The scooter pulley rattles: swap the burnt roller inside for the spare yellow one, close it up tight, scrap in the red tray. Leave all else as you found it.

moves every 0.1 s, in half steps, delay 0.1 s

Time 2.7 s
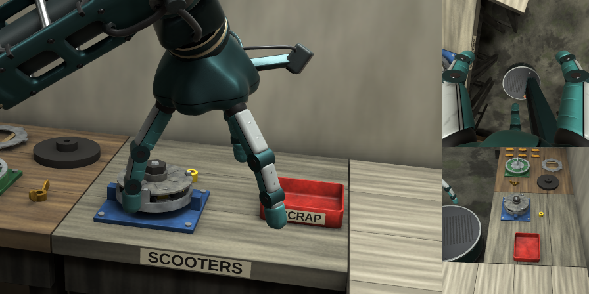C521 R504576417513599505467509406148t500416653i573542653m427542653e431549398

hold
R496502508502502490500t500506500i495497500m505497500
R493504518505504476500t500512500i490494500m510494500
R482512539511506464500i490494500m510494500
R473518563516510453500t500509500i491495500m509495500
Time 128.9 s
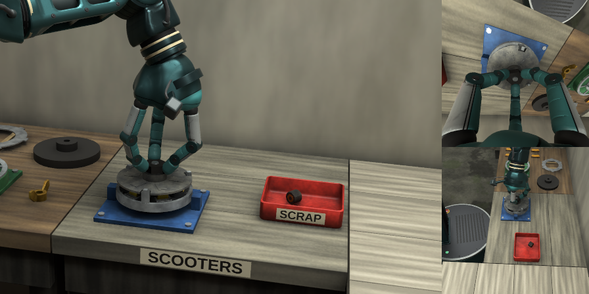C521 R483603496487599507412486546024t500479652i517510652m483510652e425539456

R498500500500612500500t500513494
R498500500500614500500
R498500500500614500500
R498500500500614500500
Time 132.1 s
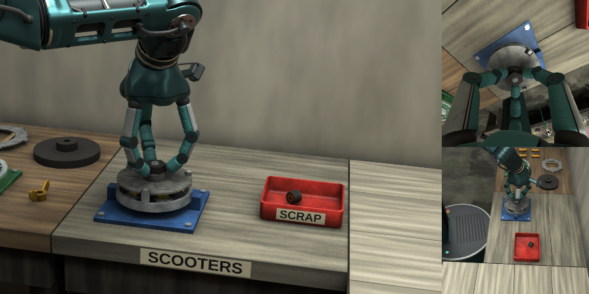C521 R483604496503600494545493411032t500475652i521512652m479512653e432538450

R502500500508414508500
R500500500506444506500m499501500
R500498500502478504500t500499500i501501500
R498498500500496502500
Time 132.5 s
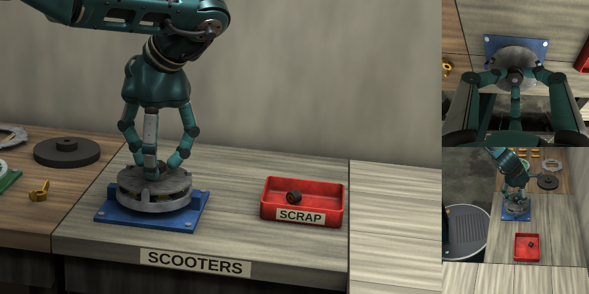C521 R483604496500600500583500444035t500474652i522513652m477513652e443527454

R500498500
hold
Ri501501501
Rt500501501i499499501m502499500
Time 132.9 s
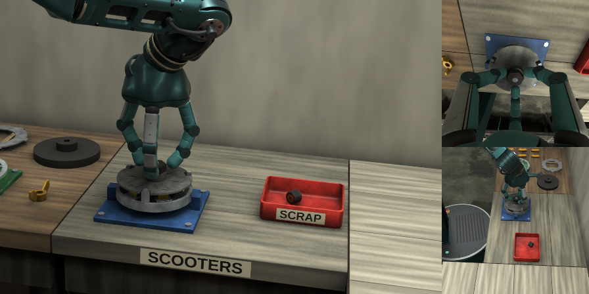C521 R483604496500600500583500444036t500473652i523513652m477513653e444526455

R500500500500504500500t500506501i494497501m504497500
R498500500500508500500t500510501i495497500
R498500500500510500500t500505500i495497500m504497500
R498500500500508500500t500501499i495497499m505497500
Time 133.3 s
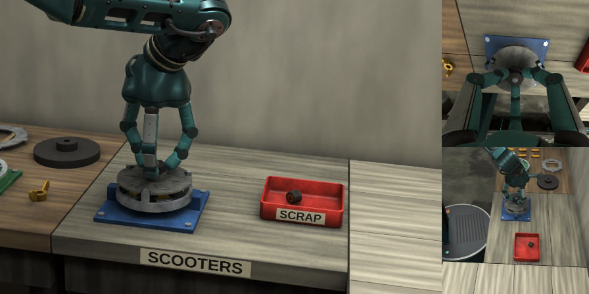C521 R483604496500600500581500441027t500479653i519511653m480512653e443526454

R500500498500508500500t500507497i492495497m507496497
R500500500500508500500t500522489i475486484m524486485
R500500500500514500500t500528485i469482477m531482478
R500500500500522498500t500526486i470482478m529483479
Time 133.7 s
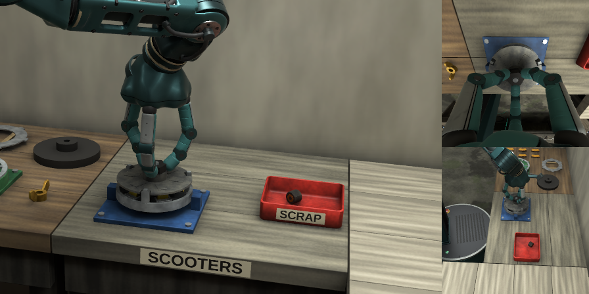C521 R483604496500600500577500436023t500481652i517510652m482510652e442528453

R500498500500534498500t500524488i473484481m527484482
R500498500500544500500t500524487m527484481
R500498500500544500500i472484480
R500498500500538500500
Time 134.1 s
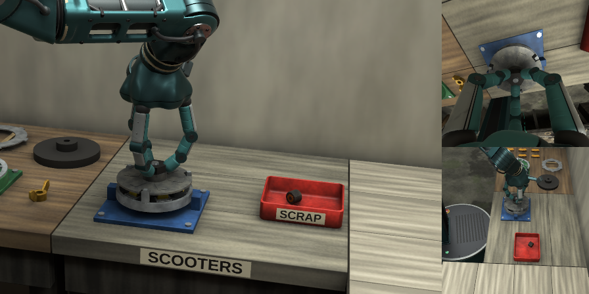C521 R483604496500600500558500418022t500481652i517510652m482510652e437534450

R500498500500534500500
R500498500500534500500
R500498500500534498500
R500498500500534498500t500527485i469482477m531482478
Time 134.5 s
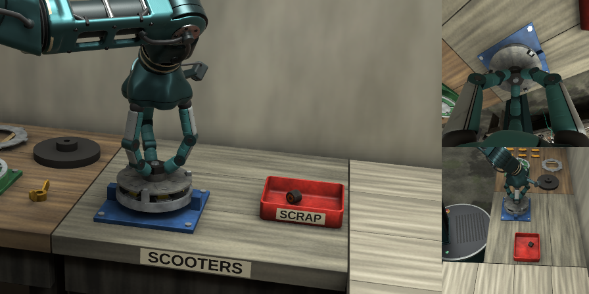C521 R483604496500600500535500406022t500481652i517510652m482510652e433538448

R500498500500534500500t500529482i466480472m534480473
R500498500500534500500t500532479i463478468m537479469
R500498500500522500500t500532480i463478469
R500498500500510498500i463478468
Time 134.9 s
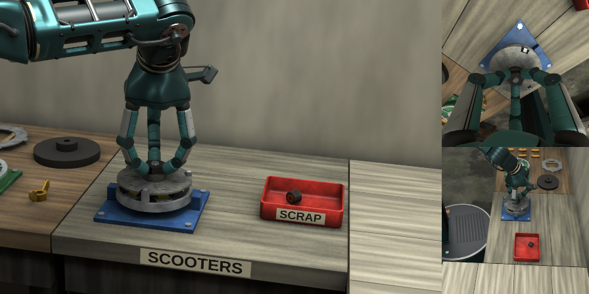C521 R483604496500600500513500401022t500481652i517510652m482510652e429541446

Rt500532479i462478467m538478468
hold
hold
R500498500500508500500
R500498498500512500500
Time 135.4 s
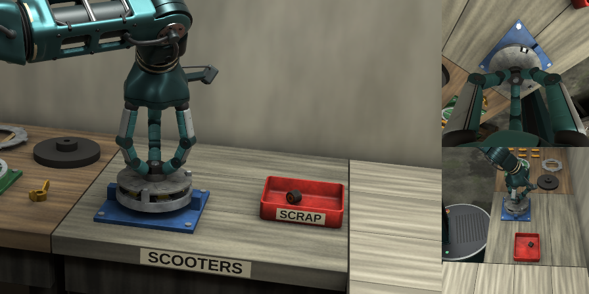C521 R483604496500600500512500401022t500482652i517510652m482510652e428542446

R500498498502514500500
R500498500500514500500t500533479m538478467
R500498500500522500500
R500498500500532500500i461477466
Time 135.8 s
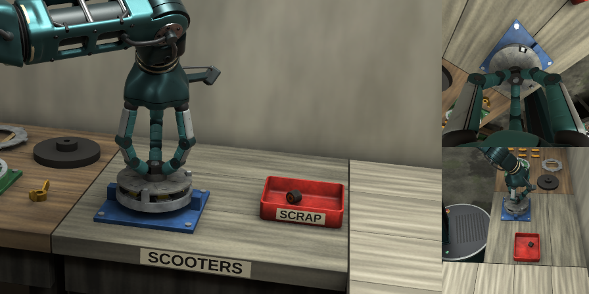C521 R483604496500600500506500400022t500482652i517510652m482510652e427542446

R500498498500538500500i461477466
R500498500500536500500
R500498500500526498500
hold
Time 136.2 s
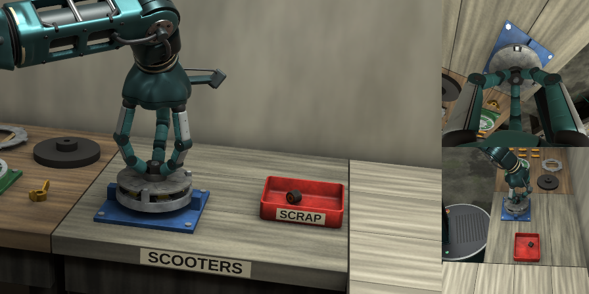C521 R483604496500600500485500401022t500482652i517510652m482510652e424544445

hold
R500498498500502500500t500527484i467481475m533481475
R500498498500500500500t500511495i486492493m514492493
R500498498500502500500t500499500i500500501m500500501
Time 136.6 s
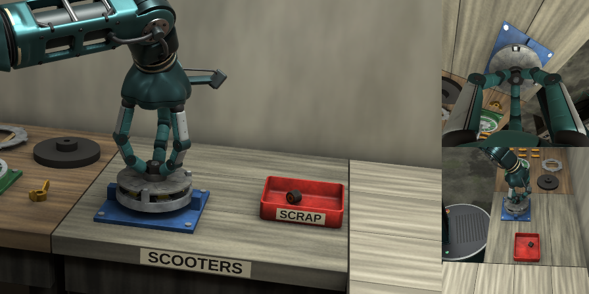C521 R483604496500600500483500401023t500481652i517510652m482510652e424545445

Rt500499500i501500500m499500500
Rt500498500i501501500m499501500
R500498500t500499499i501501499m499501499
R500490500t500496499i504502499m496502499
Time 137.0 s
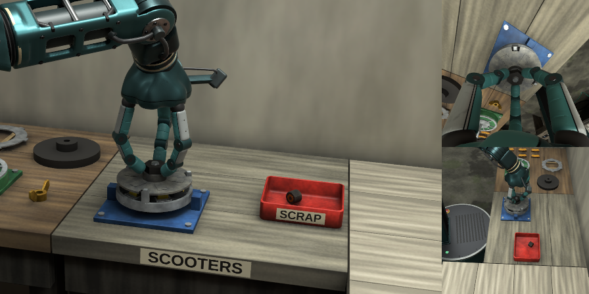C521 R483604496500600500483500401028t500478653i519511653m480511653e424545444

R498478500502500498500t500489499i509505499m490506499
R492464494508500492500t500484500i513508500m487508500
R481454487515502481500t500485500i513507500m488507500
R469450477525502467500
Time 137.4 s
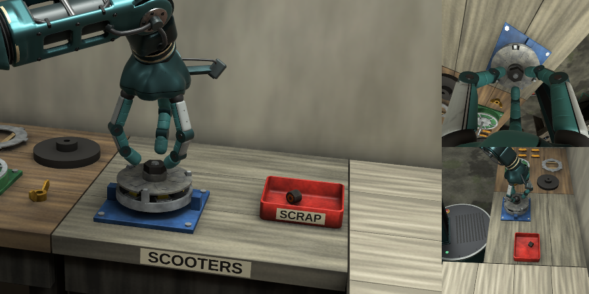C521 R483599496503600502482503402046t500468652i526515652m472516652e422546443

R461450470534502457500t500497500m497502500
R457452466538502452500
R459456468538504452500
R465466473532502459500
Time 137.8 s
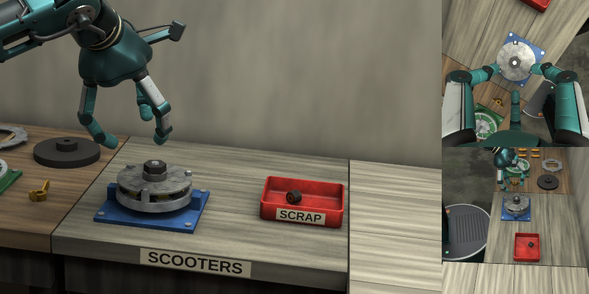C521 R476588491531592524485530406063t500460652i535520652m465520652e400555429

R475478481525502469500
R488490490513502483500
R498498496
hold
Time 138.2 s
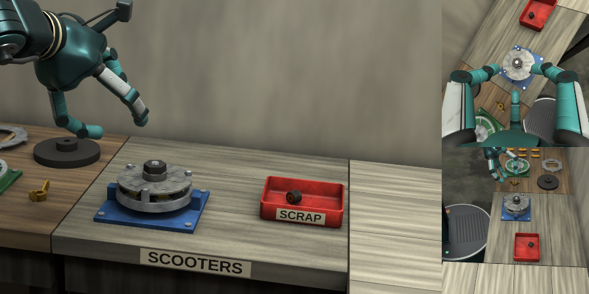C521 R471582487551577539493549413063t500460652i535520652m465520652e382556420

R502502500500500500500
hold
hold
R498500500
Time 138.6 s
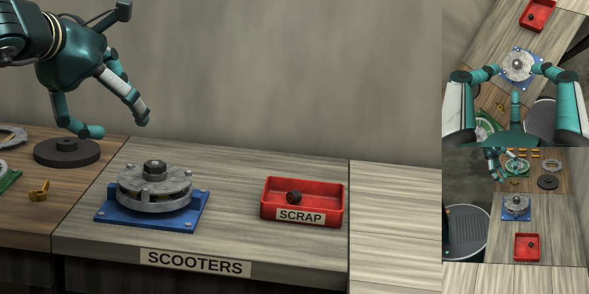C521 R472582487551577539493549413063t500460652i535520652m465520652e382556420

hold
hold
hold
hold
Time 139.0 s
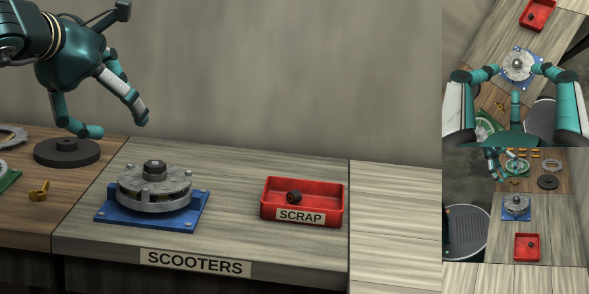C521 R471582487551577539493549413063t500460652i535520652m465520652e382556420

hold
hold
hold
hold
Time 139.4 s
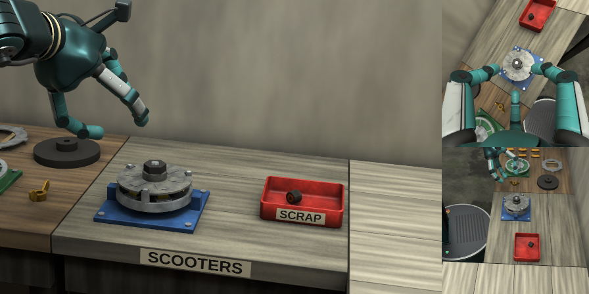C521 R471582487551577539493549413063t500460652i535520652m465520652e382556420

done
